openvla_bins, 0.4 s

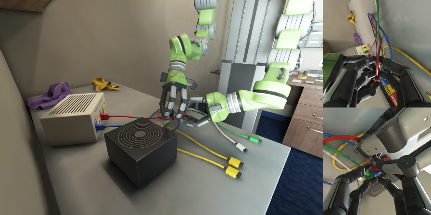R 28 23 488, -16 97 -19, 41 -12 -91, 24, tips 19 -21 146, 18 19 146, -18 7 147, -18 -7 148. L 77 24 520, -83 23 50, 25 97 -2, 1, tips 19 8 146, 18 -8 147, -18 -9 143, -18 10 143. Base. Camera 325, -2 -91 -41

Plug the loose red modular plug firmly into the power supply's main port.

128 128 128 128 128 128 92 128 122 129 128 139 129 128 143 128 128 113 128 128 128 128 128 128 128 1 128 128 128 128 128 128 128 128 128 128 128 128 128 128 128
